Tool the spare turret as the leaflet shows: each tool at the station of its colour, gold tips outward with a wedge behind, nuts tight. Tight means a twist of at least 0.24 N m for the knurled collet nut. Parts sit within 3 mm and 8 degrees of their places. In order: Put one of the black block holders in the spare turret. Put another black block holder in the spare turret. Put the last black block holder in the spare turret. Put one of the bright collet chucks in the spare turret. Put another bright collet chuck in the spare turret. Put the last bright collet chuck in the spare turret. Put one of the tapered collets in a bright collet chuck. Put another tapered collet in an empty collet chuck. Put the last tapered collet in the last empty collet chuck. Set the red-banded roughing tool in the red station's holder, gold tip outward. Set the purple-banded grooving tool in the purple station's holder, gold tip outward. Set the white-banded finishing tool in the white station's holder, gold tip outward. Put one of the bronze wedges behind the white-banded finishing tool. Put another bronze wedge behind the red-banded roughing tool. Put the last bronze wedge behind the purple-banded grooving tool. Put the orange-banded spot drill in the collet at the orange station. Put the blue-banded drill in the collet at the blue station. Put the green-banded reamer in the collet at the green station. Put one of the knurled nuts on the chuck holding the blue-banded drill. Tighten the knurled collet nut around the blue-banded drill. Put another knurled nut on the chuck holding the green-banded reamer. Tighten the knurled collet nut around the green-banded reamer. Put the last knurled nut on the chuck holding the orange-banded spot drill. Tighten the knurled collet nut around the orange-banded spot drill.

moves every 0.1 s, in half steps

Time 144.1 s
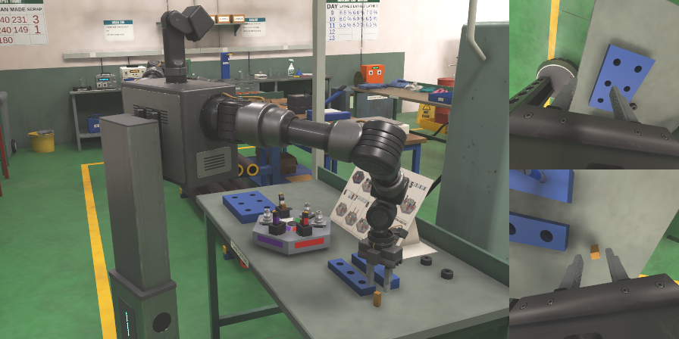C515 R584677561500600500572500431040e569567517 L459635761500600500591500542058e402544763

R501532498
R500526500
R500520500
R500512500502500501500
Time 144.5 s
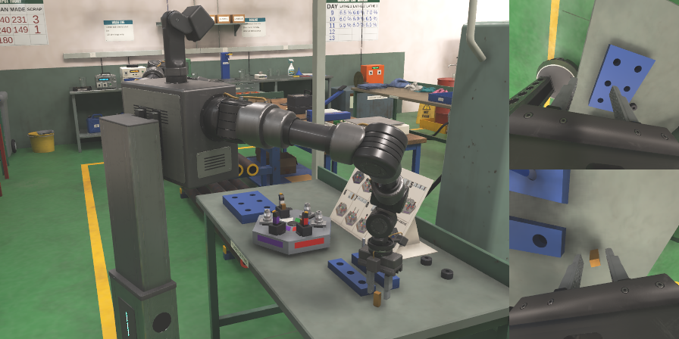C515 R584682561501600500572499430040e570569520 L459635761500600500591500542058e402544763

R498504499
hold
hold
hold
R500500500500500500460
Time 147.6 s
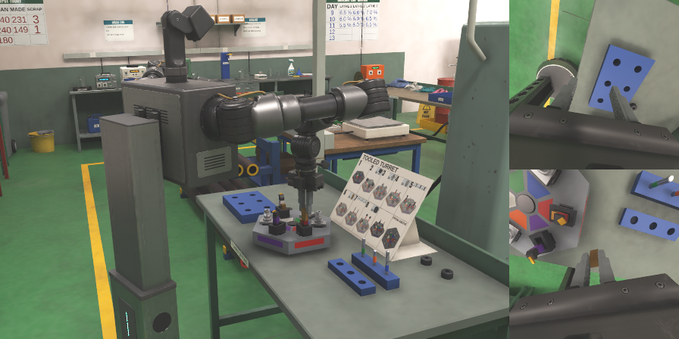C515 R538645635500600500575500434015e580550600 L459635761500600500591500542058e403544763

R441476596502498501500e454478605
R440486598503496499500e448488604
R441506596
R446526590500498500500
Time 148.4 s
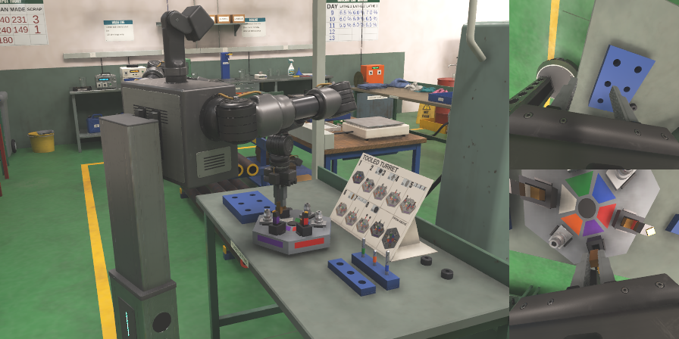C515 R521653663500600500577500436015e564557630 L459635761500600500591500542058e402544763

R502522496
hold
hold
hold
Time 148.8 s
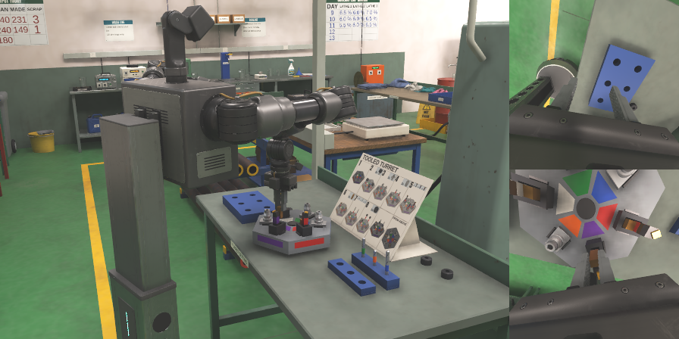C515 R521656663500600500577500436015e564559630 L459635761500600500591500542058e402544763

hold
R496512494
R491526490499498502500
R491538490
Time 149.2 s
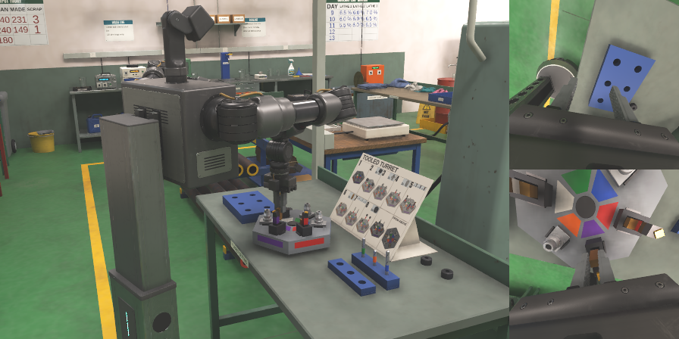C515 R520658662500600500577500436015e564561630 L459635761500600500591500542058e402544763

R497540497
R498540499
R500532500
R500518500
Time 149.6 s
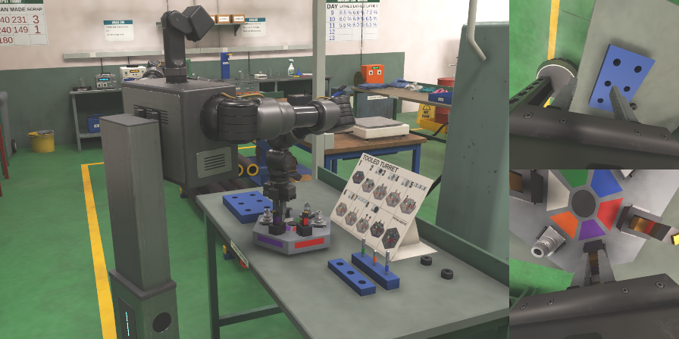C515 R520665662499600500577500437015e563567631 L459635761500600500591500542058e402544763

R500506500
R498502499
hold
hold
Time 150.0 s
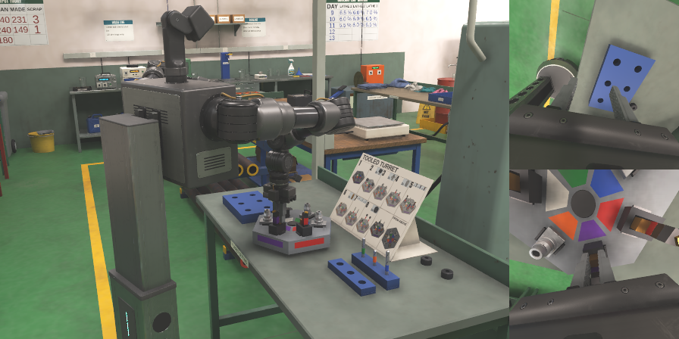C515 R520666662500600500577500437015e563568630 L459635761500600500591500542058e402544763

R498502499500500500519
hold
hold
R500500500
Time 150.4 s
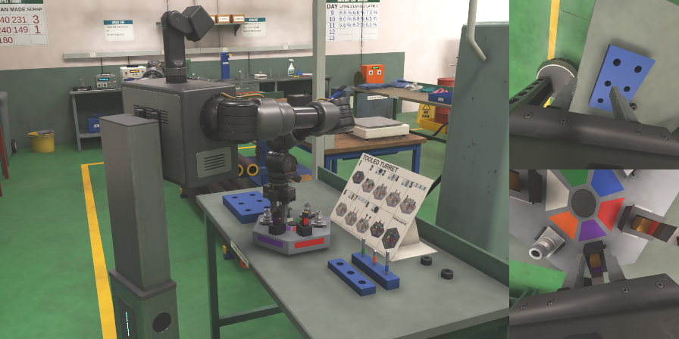C515 R520666662500600500577500437034e563568631 L459635761500600500591500542058e402544763

R500488500e498484504
R500466500
R506438496
R513418490
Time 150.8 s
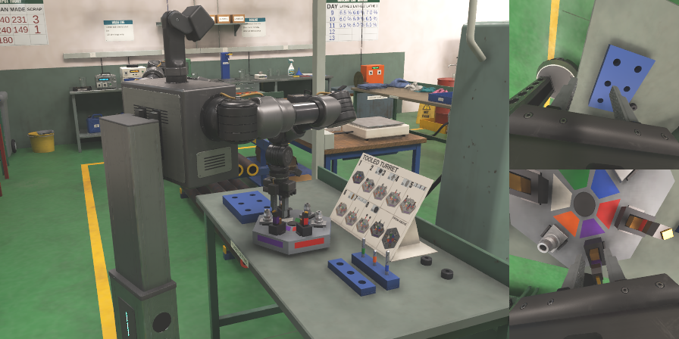C515 R520659661500600500577500437034e563563630 L459635761500600500591500542058e402544763

R534418473
R560438452
R583464436500498500500
R593488427e559482395
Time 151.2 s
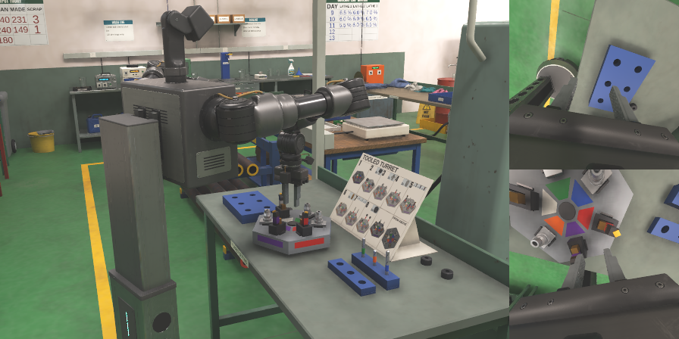C515 R532648652500600500578500437034e572552619 L459635761500600500591500542058e402544763

R596500426e551490393
R594504425e547490387
R594504425500498500500
R594504425
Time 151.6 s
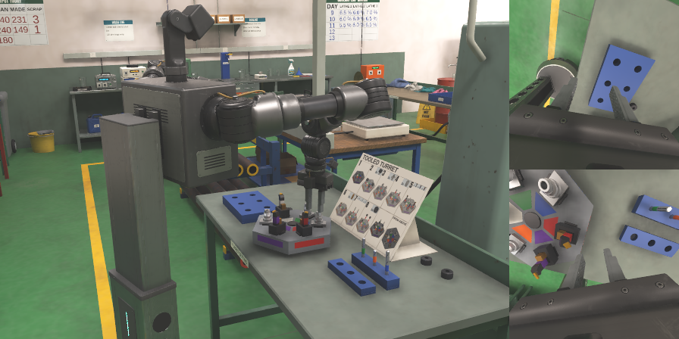C515 R550648638500600501578501438034e581550597 L459635761500600500591500542058e403543763

R596506426498498499500
R596506426
R593506427500498500500
R593504427
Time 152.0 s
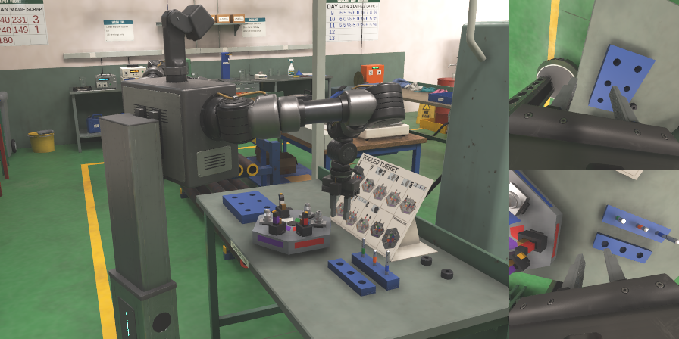C515 R569649624499600500579501439034e585551575 L459635761500600500591500542058e403543763

R595506428e498500410
R596506426499498497500e494498423
R586514433e494504434
R570524445e495514452
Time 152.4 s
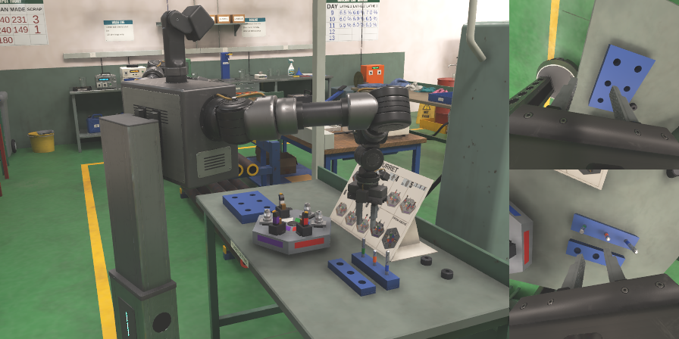C515 R586651610500600500580500440034e584552558 L459635761500600500591500542058e402544763

R547534462e498514475
R526534481e500516496
R509524495e501512503
R500514500e501508503
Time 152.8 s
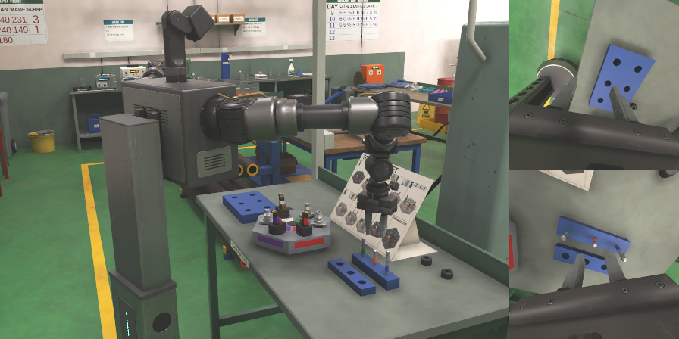C515 R591657606500600500580500440034e584555555 L459635761500600500591500542058e403544763

R499502502e500502500
hold
hold
R501518498
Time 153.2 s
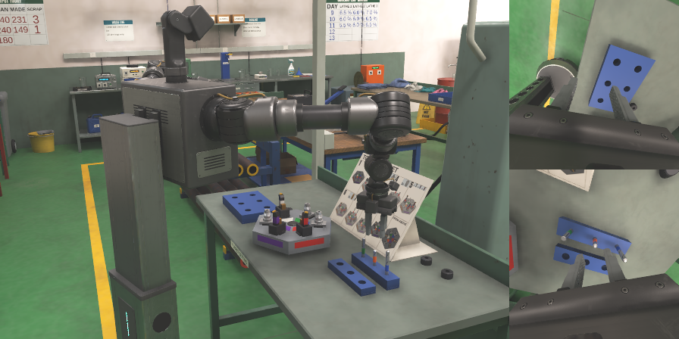C515 R591657606500600500580500440034e584555555 L459635761500600500591500542058e402544763

R501538498e501532503 Le500500500
R499552497e501546503
R499552497
R499556497
